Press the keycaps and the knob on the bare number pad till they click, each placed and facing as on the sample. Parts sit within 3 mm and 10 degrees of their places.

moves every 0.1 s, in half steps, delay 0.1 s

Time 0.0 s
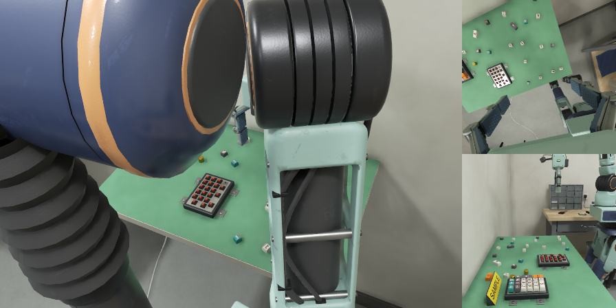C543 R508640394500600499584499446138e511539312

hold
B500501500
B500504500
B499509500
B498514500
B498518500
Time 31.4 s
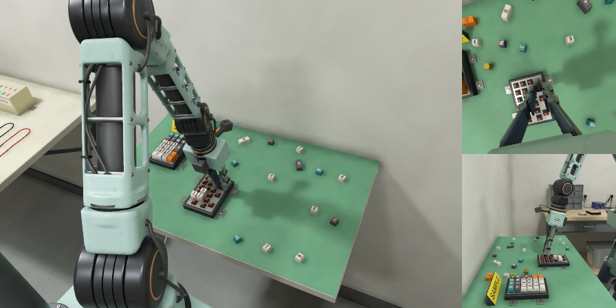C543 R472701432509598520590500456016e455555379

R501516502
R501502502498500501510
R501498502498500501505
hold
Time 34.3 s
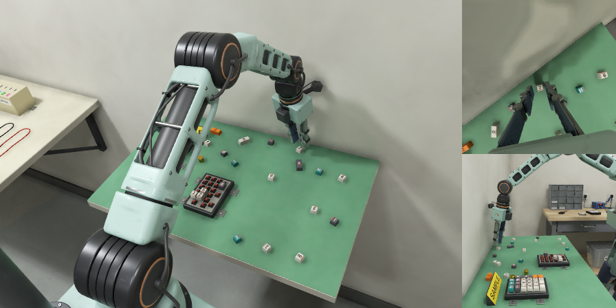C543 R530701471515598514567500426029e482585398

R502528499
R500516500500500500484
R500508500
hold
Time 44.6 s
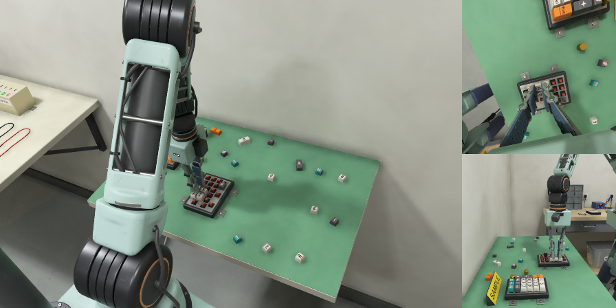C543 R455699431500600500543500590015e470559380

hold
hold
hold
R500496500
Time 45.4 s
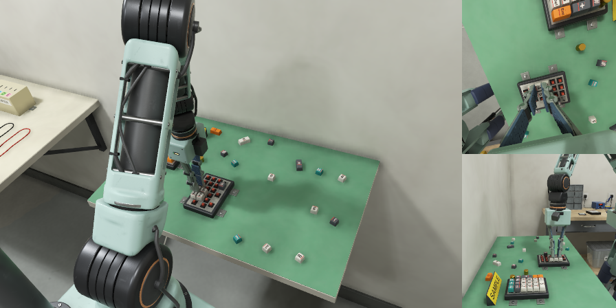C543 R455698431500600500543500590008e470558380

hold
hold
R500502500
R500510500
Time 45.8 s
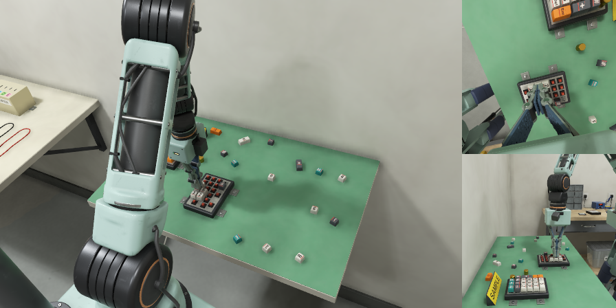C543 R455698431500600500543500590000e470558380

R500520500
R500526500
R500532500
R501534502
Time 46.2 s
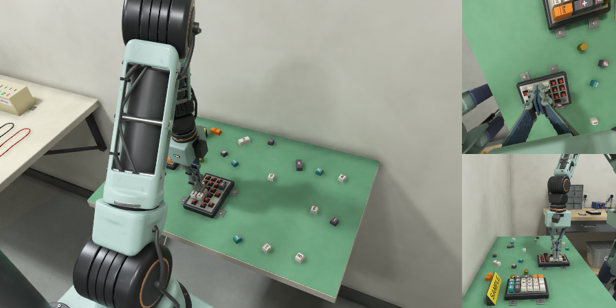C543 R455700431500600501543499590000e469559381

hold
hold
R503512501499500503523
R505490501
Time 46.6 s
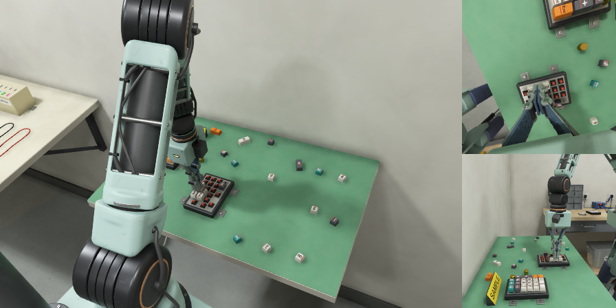C543 R455700431500600500543500590000e469560382

R521478504
R539470507
R568478518502502499500
R594490526
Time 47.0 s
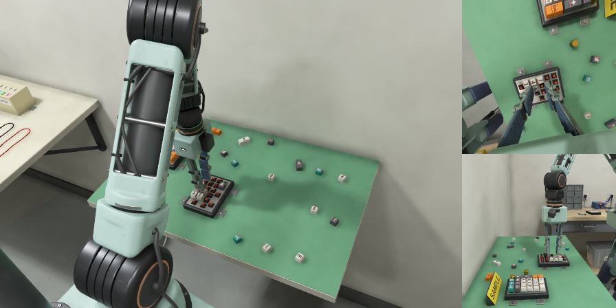C543 R461695433500600500543500590029e472558378

R614502528500502500500
R627508530500504500500
R625516531500504500500
R617518529
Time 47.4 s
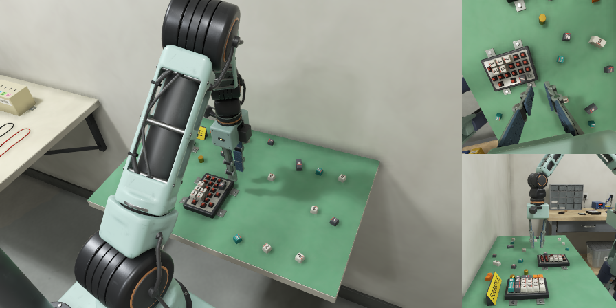C543 R489696440499600500546501589029e487565378

R596520522501502497500
R570520517501502497500
R542518513
R520514507
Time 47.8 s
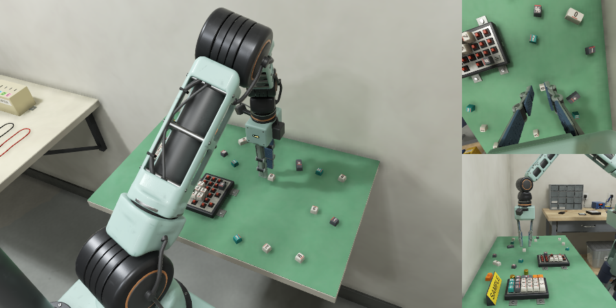C543 R505701444499600499547501588029e495572380

R506508503
hold
hold
hold
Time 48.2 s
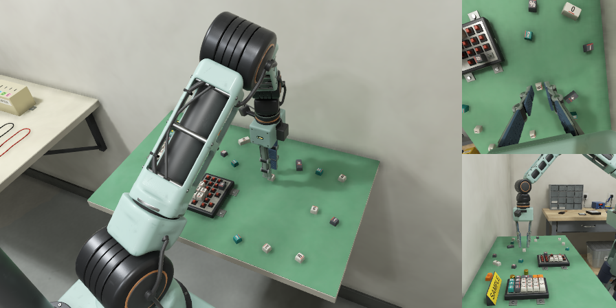C543 R506702445500600500547500588029e496573380

R500512500500502500500
R500524500
R500522500
R500514500500500500485
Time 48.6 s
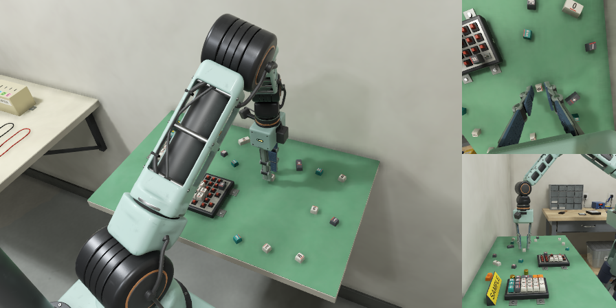C543 R506705445500600500548500588029e496574381

R500506500
hold
hold
hold
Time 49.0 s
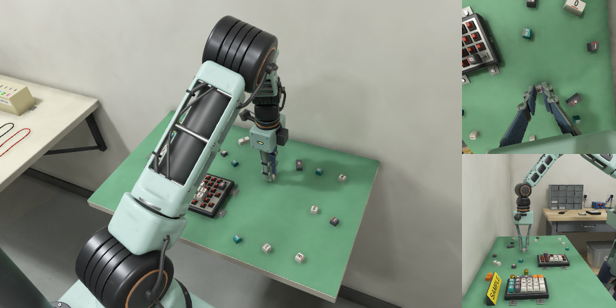C543 R506706445500600500548500588016e496575382

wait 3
R500500500500502500500
R497490499500516500500
R494480497500536500500
R484474493500566500500
R470474488501592502500
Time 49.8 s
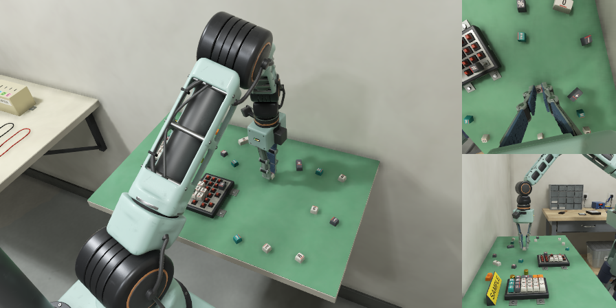C543 R505703444500600500563500577016e494573382

R455474482501604502500
R445474477500606500500
R439474475498608501500
R434478474500608500500
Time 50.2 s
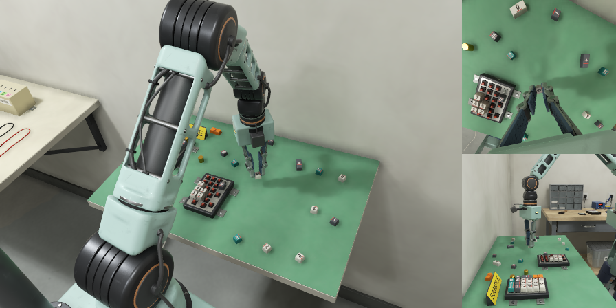C543 R494697439500600500600500501016e478563381

R435482473500606500500
R433486472499608503500
R433492472499608503500
R435498473498608501500
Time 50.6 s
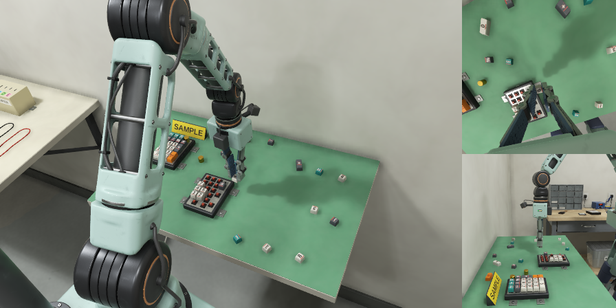C543 R481694434500600500577500437016e467557379

R435502473498608501500
R440506477500606500500
R452508482500606500500
R463508484501602502500
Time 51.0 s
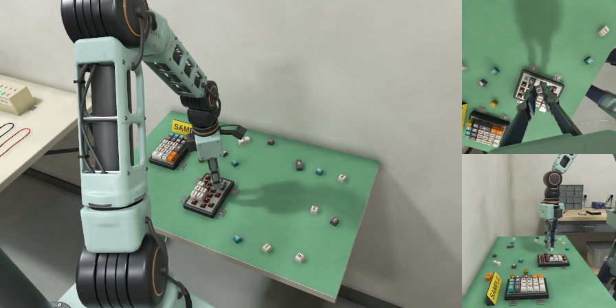C543 R468695428501600500508500400016e453554378

R479508492501578502500
R490506494500552500500
R496504498500526500500
hold
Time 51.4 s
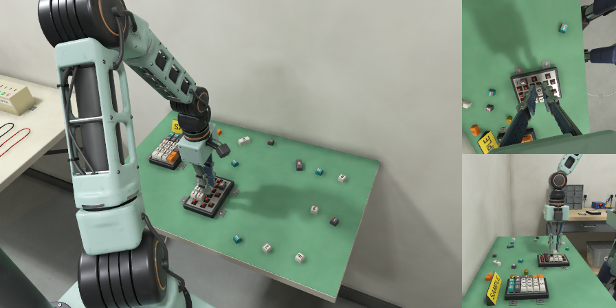C543 R464696427501600500457500410016e444555379

hold
hold
R501510502
R503518501500498500492
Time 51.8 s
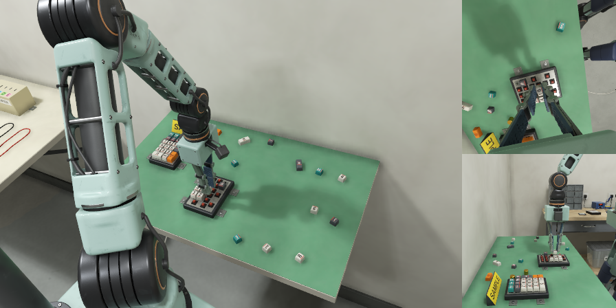C543 R464696427500600500457500410016e444555379

R503520501
R503516501
R500518500
R498522501
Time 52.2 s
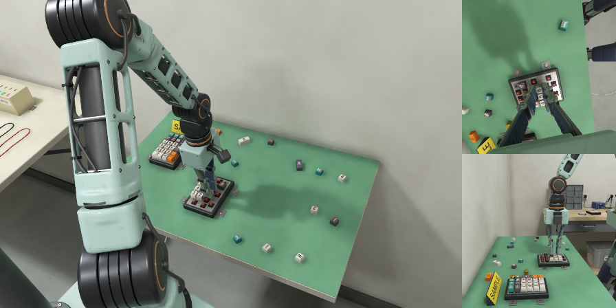C543 R465700427500600500457500410015e445557381

R498526501
R498532501
R498534501
R498532501
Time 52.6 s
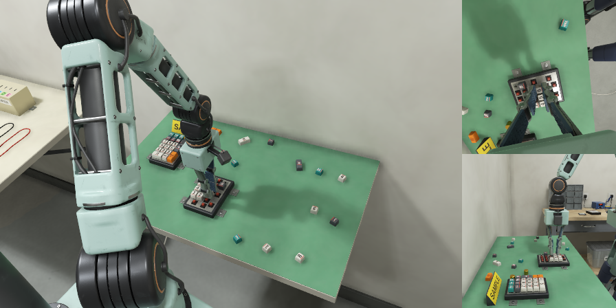C543 R465701426500600501457501410015e446557382

R498518501
R498504501497500499510
R498500501498500501506
hold
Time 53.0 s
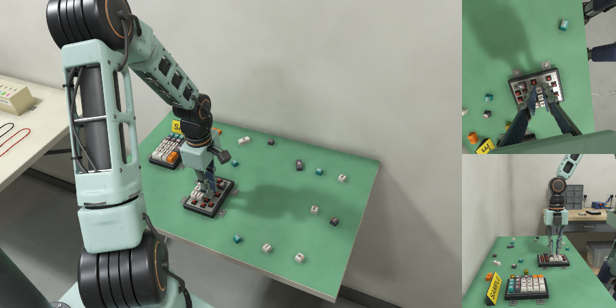C543 R464701427500600499457500410019e445557382

hold
hold
hold
R502490499
R506482499500500500508
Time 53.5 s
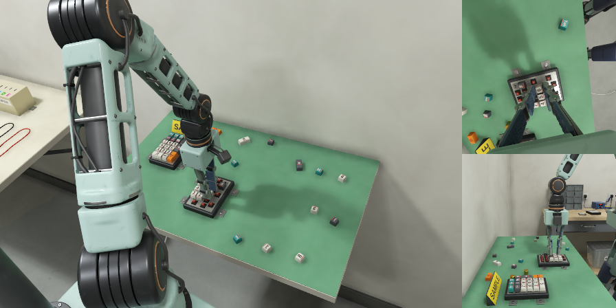C543 R464700427500600500457500410022e446557381

R521480492500502500500
R541484487500504500500
R573488478500508500500
R600492469500512500500
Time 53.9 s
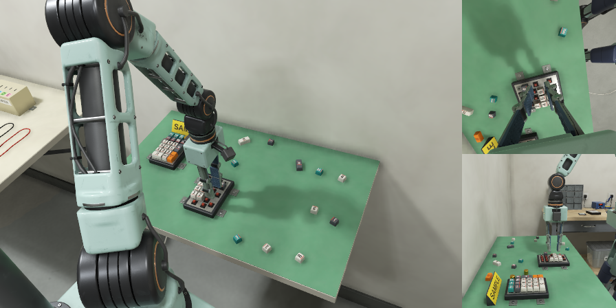C543 R469697425500600500456500410030e447555379

R618498464500514500500
R626502461499514498500
R627506460499514498500
R630508461500516500500
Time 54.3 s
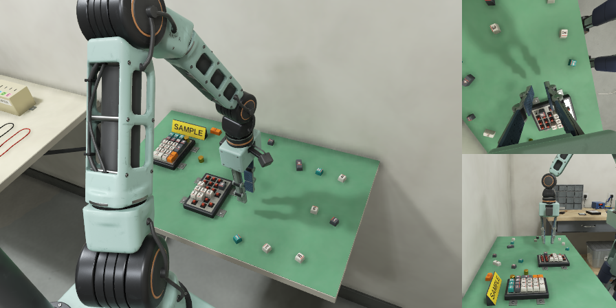C543 R496696417500600500446500416030e463556378

R632510460500516500500
R627512460499514498500
R627512460501514497500
R616512465501514497500
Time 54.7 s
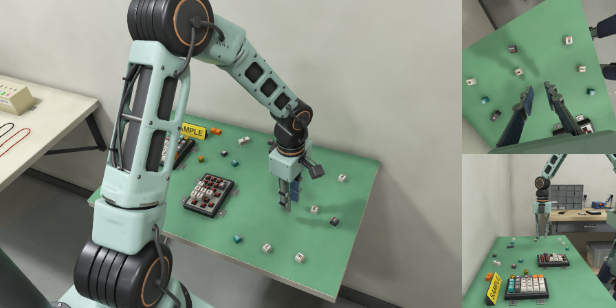C543 R521698410499600500438499421030e476560379

R600512469501512497500
R572512476500508500500
R545510485
R522508494499502498500
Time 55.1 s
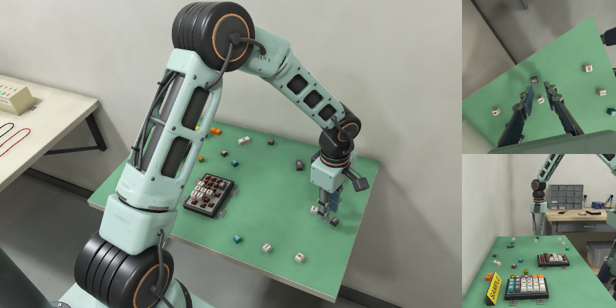C543 R542701403499600500432500427030e488566378

R506504499
R502502499
hold
R500500500
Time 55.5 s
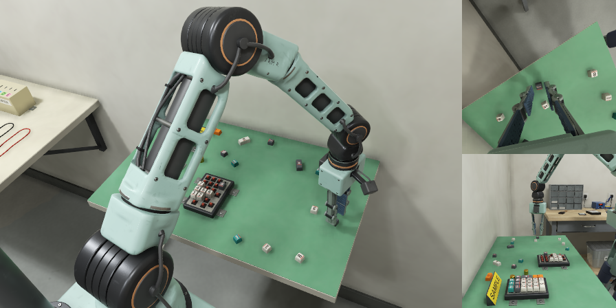C543 R545702402500600500431500428030e490567379

R498502501
R500512500
R500522500
R500522500
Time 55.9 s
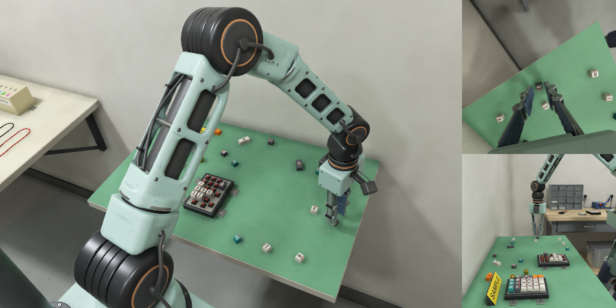C543 R545703402500600500431500428030e490568379

R498516501502500499484
hold
hold
R500500500
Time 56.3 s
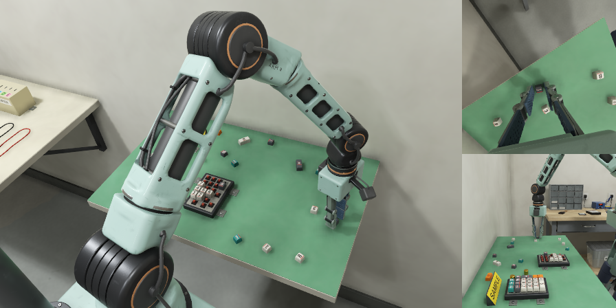C543 R545706402500600500431500428024e492569380

hold
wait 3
R500498500
R495488503500498500500
R483474507500492500500
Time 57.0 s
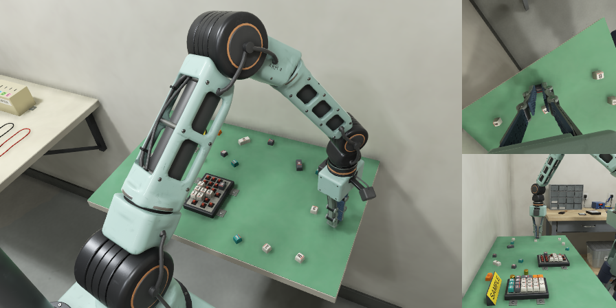C543 R545706402500600500431500428016e492569380

R460466519500478500500
R432466530498464501500
R405470544498446501500
R390474550500430500500
